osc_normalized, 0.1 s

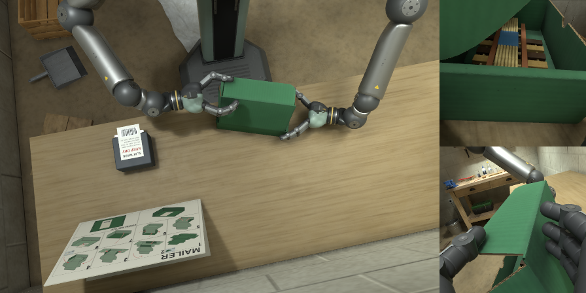R 442 -92 1086, 2 100 -2, 98 -2 -18, 59, tips 0 -38 145, 23 36 147, 0 39 147, -23 43 147. L 486 101 901, -34 -90 -27, -94 35 1, 126, tips 0 90 135, 23 -98 132, 0 -90 136, -23 -88 137. Base. Camera 780 -193 2009, -19 4 -98, 19 98 0

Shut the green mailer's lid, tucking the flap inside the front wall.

[0.026, -0.051, 0.030, 0.017, 0.081, -0.002, 0.08, 0.000, -0.007, 0.000, 0.000, 0.007, 0.000, 0.000, 0.000, 0.000, 0.000, 0.000, 0.000, 0.000, 0.000, 0.000, 0.000, 0.000, 0.000, -1.00, 0.000, 0.000, 0.000, 0.000, 0.000, 0.000, 0.000, 0.000, 0.000, 0.000, 0.000, 0.000, 0.000, 0.000, 0.000]
